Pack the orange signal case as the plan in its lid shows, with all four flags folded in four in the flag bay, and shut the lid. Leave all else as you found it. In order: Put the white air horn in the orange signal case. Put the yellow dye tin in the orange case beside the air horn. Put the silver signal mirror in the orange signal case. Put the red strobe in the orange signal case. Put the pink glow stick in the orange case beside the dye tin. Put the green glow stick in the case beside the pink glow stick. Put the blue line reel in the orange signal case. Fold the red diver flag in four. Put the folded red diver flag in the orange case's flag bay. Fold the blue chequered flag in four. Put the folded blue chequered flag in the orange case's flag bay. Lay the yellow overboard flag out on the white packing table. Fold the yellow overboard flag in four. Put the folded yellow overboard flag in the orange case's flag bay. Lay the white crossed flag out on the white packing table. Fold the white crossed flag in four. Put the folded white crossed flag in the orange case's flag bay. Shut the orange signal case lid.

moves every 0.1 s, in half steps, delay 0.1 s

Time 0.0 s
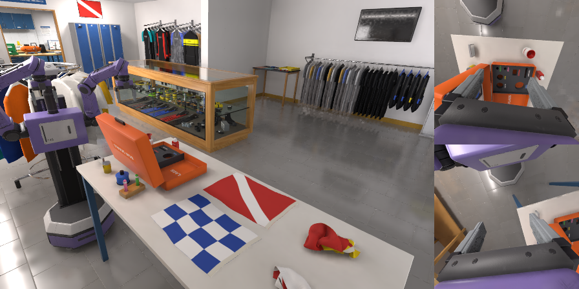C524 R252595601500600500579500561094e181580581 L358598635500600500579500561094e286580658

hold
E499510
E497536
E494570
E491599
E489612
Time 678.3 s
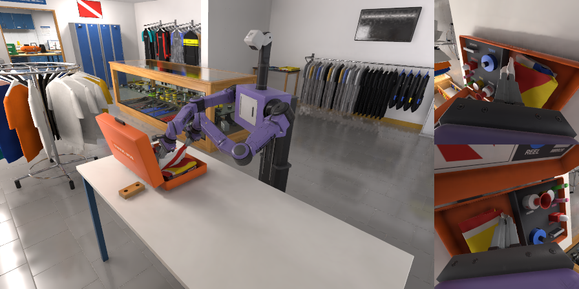C524 R425658558457588519443457570005e471598628 L458653590459586531557551436003e533627513

R539526462497500501500 L540526463495500491500e527506468
R539530462 L538530464495500491500e528508471
R536530463496498500500 L537532466497500492500e529508474
R532532466 L536534468497500492500e531510474
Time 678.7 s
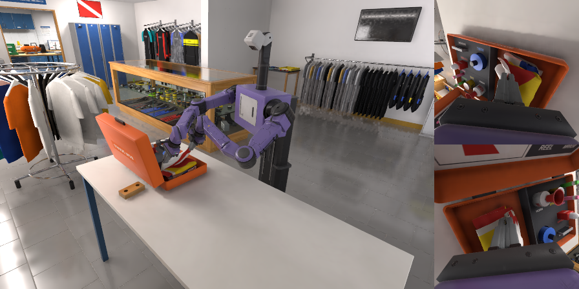C524 R431662552456588518443457570005e474601623 L464657585463588529560547435003e537629508

R532532468 L534534467497500492500e533508475
R528532471497500501500 L533532471e529508478
R526528472497500503500 L528528475498500495500
R521522478 L522522481
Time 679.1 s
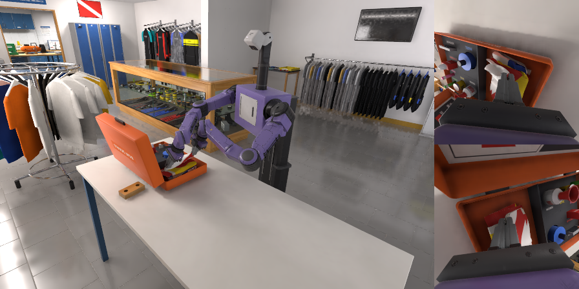C524 R436667547456588517443458571005e477603619 L469662580466590528561544434003e542630504

R515516485 L515516487499500497500
R508510492 L510510493499500497500
hold
hold
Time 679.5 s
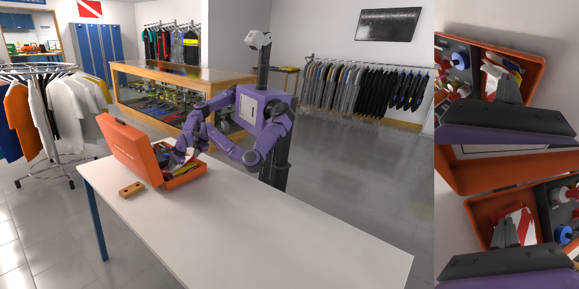C524 R438669544456588516443458571005e479604616 L471665577467590527562542434003e545631502

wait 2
L502500501
R501502498 L503502499
R501504498 L503506499
R502508496498500499510 L503510499500500500504
R502508496498500499503 L503512497
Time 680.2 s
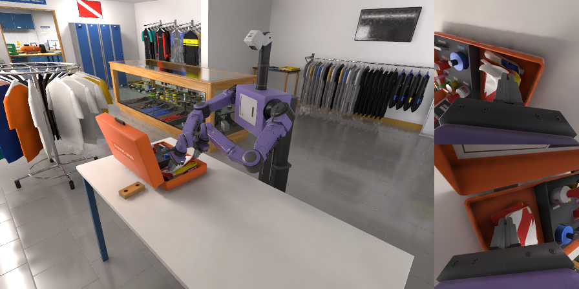C524 R438670544456588516443458571005e479604616 L471666577467591527562542434003e545631501

R502508496 L503512497500500500510
R503506497500498500504 L504508495
R503502497500498500517 L503504497500500500509
R504498495 L504498495
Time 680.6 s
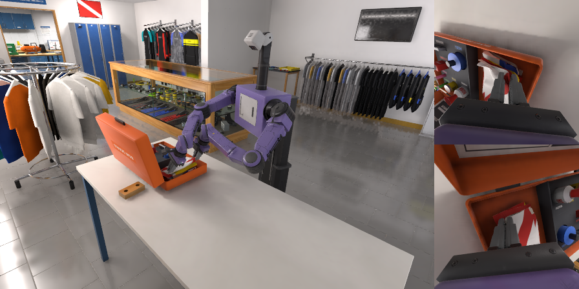C524 R439671544456588516443459571019e480605615 L472667577467591527562542434023e546631501

R507494494500500500503 L505494494500500500503
R508490492 L509490491
R511488490 L509486489
R514484489e506500492 L514484489e511498490
